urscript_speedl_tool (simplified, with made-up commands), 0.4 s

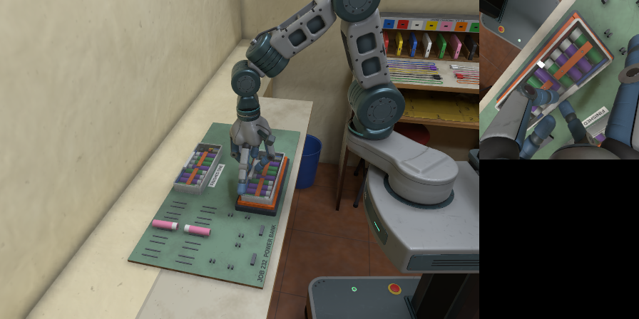R 17 618 814, 6 100 -1, -96 6 26, 6, tips 0 -13 154, 126 0 136, 0 12 157, -20 0 125. Base. Camera 686, -2 59 81, 100 3 0

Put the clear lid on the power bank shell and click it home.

speedl(in_tool([0.000, 0.000, 0.000, 0.00, 0.00, 0.00]), a=5)
rq_move(213)
set_thumb([0.000, -0.017, 0.011])
set_index([0.000, 0.000, 0.000])
set_middle([0.000, 0.033, 0.005])
set_ring([0.000, 0.000, 0.000])
set_base([0.000, 0.000, 0.000])
